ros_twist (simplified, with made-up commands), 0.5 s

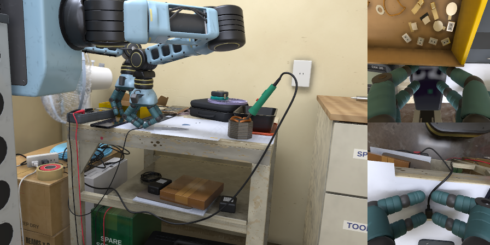R 390 -190 616, 5 2 -100, -4 100 2, 7, tips 19 -12 109, 19 11 109, -19 12 108, -19 -11 108. L 486 -83 649, -18 3 -98, -13 -99 0, 30, tips 19 23 131, 19 -23 131, -19 -23 132, -19 22 132. Base. Camera -550 -558 841, 95 24 -19, 25 -97 3

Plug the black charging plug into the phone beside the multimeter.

right_twist: {linear: {x: -0.007, y: 0.000, z: 0.031}, angular: {x: -0.01, y: -0.02, z: -0.02}}
right_gripper: {position: 0.017}
right_thumb: {thumb_x: 0.000, thumb_y: 0.000, thumb_z: 0.000}
right_index: {index_x: 0.000, index_y: 0.000, index_z: 0.000}
right_middle: {middle_x: 0.000, middle_y: 0.000, middle_z: 0.000}
right_ring: {ring_x: 0.000, ring_y: 0.000, ring_z: 0.000}
left_twist: {linear: {x: -0.035, y: 0.003, z: 0.046}, angular: {x: -0.02, y: -0.19, z: 0.10}}
left_gripper: {position: 0.031}
left_thumb: {thumb_x: 0.000, thumb_y: 0.000, thumb_z: 0.000}
left_index: {index_x: 0.000, index_y: 0.000, index_z: 0.000}
left_middle: {middle_x: 0.000, middle_y: 0.000, middle_z: 0.000}
left_ring: {ring_x: 0.000, ring_y: 0.004, ring_z: 0.001}
cmd_vel: {linear: {x: 0.000, y: 0.000}, angular: {z: 0.000}}
